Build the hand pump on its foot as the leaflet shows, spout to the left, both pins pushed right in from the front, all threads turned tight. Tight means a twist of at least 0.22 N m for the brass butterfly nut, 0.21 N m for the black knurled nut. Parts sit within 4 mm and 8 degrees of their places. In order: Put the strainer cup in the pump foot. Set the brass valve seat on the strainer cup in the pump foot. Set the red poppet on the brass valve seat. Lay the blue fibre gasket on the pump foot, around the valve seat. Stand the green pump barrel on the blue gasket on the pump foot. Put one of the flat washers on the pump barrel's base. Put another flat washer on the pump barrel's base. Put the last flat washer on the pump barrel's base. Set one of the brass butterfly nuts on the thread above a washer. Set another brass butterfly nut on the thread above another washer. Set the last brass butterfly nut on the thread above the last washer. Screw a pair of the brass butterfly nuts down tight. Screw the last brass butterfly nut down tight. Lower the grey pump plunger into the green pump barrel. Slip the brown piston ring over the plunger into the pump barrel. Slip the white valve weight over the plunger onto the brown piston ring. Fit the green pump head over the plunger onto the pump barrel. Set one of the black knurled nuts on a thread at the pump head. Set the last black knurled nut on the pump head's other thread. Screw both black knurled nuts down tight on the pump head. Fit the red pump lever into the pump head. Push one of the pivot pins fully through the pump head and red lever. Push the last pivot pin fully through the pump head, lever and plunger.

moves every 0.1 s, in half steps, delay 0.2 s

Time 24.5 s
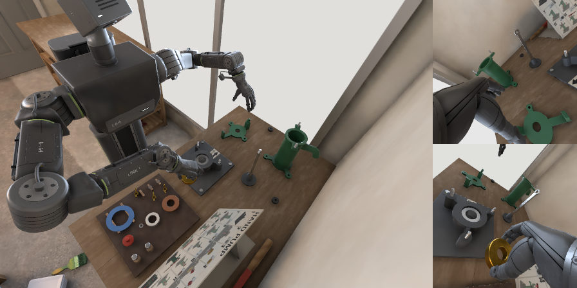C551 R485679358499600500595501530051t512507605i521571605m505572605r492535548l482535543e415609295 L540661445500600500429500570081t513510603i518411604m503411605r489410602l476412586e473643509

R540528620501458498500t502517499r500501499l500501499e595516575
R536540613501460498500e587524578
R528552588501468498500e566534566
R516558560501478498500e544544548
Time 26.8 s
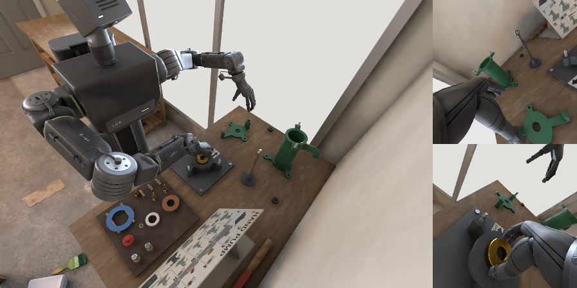C551 R495694389501600498577501564051t513507605i521571605m505571605r492536547l481536543e442618317 L540661445500600500429500570081t513510603i518411604m503411605r489410602l476412586e473644509

R497498501t500499500i500502500m500502500
Rt500499500i500503500m500503500
Rt500498500i500503500m500503500
Rt500497500i500503500m500503500
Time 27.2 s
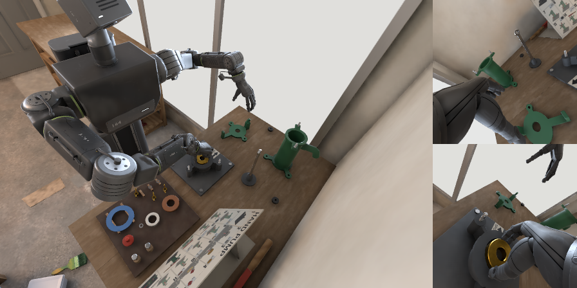C551 R495694389501600498577501564055t513505605i521572605m505573605r492536547l481536543e442618316 L540661445500600500429500570081t513510603i518411604m503411605r489410602l476412586e473644509

Rt500498500
Rt500499500i500502500r500498502l500499501
Rr500498505l500499503
Rr500499504l501498505
Rr500500503l500499503
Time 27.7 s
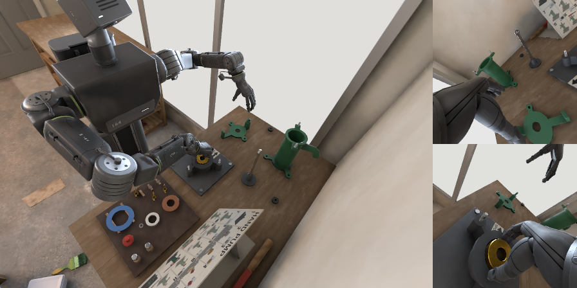C551 R495694389501600498577501564061t513502605i521576605m505576605r492535547l481535543e442618317 L540661445500600500429500570081t513510603i518411604m503411605r489410602l476412586e473644509

Ri499500500r500500502l501499504
Rl501499503
R497496501r500500502
R497488501r500500502l500500501
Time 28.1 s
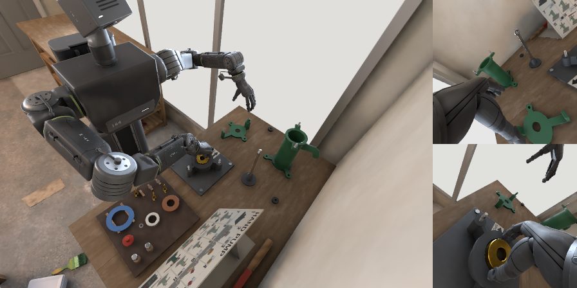C551 R495694389501600498577501564062t513502605i521576605m505576605r492534552l482534547e442618317 L540661445500600500429500570081t513510603i518411604m503411605r489410602l476412586e473644509

R497480501l500500501
Rr500500502
hold
R496496500
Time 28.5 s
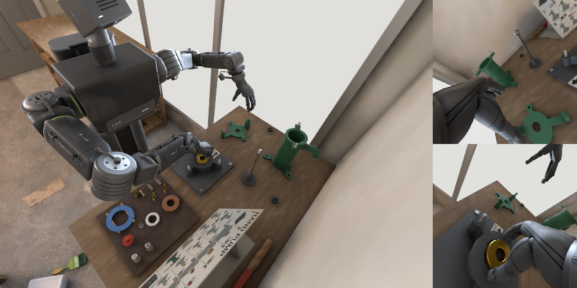C551 R495693389501600498577501564062t513502605i520576605m505576605r492534554l482533549e442617316 L540661445500600500429500570081t513510603i518411604m503411605r489410602l476412586e473644509

hold
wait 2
R493468492500510500500t500503500i500494500m500495500
R486440480500520500500t500509500i500489500m500489500
R463440449500530500500t500509500i500488500m500488500
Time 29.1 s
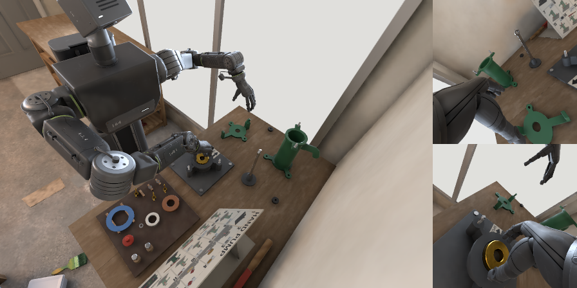C551 R495691389501600498577501564062t513502605i520576605m505576605r492534556l482533550e442616316 L540661445500600500429500570081t513510603i518411604m503411605r489410602l476412586e473644509

R441462418500534500500t500509500i500489500m500489500e430486430
R425486394503536499500t500509500i500495500m500495500e407498417
R418496386502534501500t500501500
R416500385502534501500t501515497i499491498m500491497r500500498l500500499
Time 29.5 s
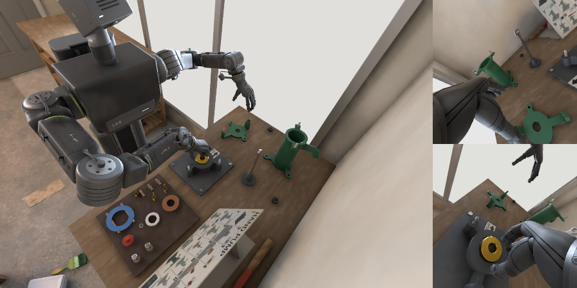C551 R491683382501600498585501552041t513511605i520564605m505564606r492534556l482533550e436613309 L540661445500600500429500570081t513510603i518411604m503411605r489410602l476412586e473644509

R416500385500534500500t500502500i500499500m500498500r499500500l500500499
R416500385500536500500t500511498i500495499m500495499r500500499e368500440
R415500384499536502500t499497501i501504501m500503501r500500501l500500501
R416500382499536502500
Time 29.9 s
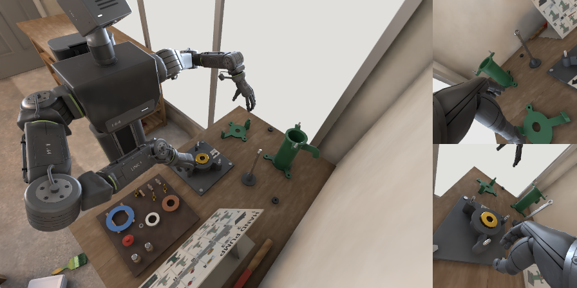C551 R477683363501600499594500534023t513521604i519557604m505557604r492534555l482533549e416613296 L540661445500600500429500570081t513510603i518411604m503411605r489410602l476412586e473643509

R416500382499536502500
R416500385502534501500i500501500e347490488
R416500385502534501500
R416500382500534500500m500501500
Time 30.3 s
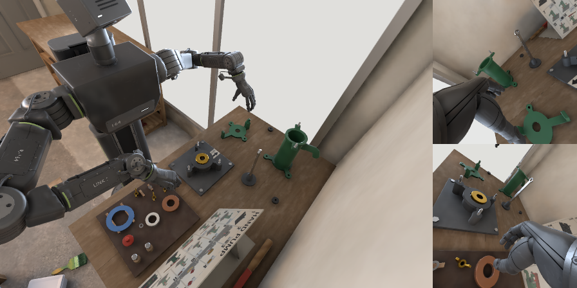C551 R464683344501600499599500514028t512519605i520560605m505560605r492534555l482533550e392613289 L540661445500600500429500570081t513510603i518411604m503411605r489410602l476412586e473643509

R416500382499536502500
R417500383499536502500
R416502385499536502500
R421512390500536500500
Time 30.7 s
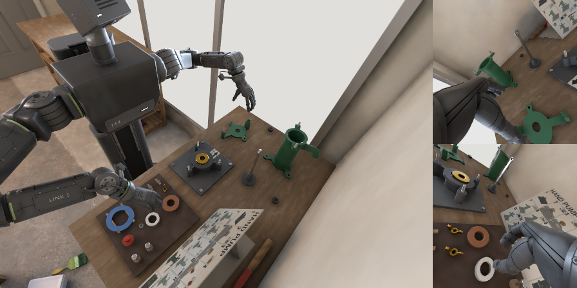C551 R450682325501600500600499494030t512518605i520560605m505561605r492534555l482533550e366612290 L540661445500600500429500570081t513510603i518411604m503411605r489410602l476412586e473643509

R427526403500536500500
R451552433500528500500
R474568464499520502500e495524504
R491558488e513520494
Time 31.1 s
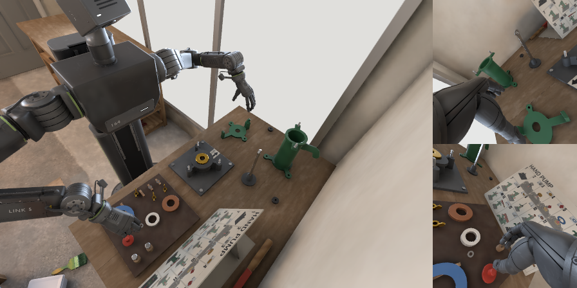C551 R438684308500600500597500476030t512518605i520560605m505561605r492534555l482533550e345614298 L540661445500600500429500570081t513510603i518411604m503411605r489410602l476412586e473643509

Re512514495
R499510502
hold
hold
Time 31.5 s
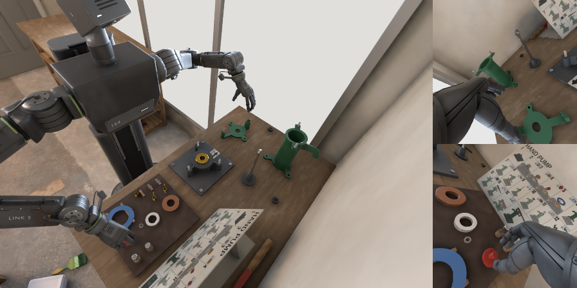C551 R434693302500600500594500465030t512518605i520560605m505561605r492534555l482533550e345617298 L540661445500600500429500570081t513510603i518411604m503411605r489410602l476412586e473643509

hold
hold
hold
R500500500
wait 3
R499512502
